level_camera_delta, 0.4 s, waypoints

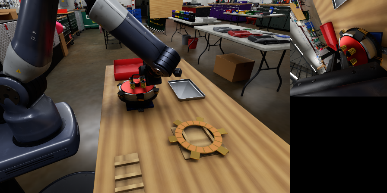R -10 264 636, -27 49 83, 11 87 -49, 15. Base. Camera 1228, -2 51 86, 100 4 0

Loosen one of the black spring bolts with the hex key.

R502490493488501502499 B500500500
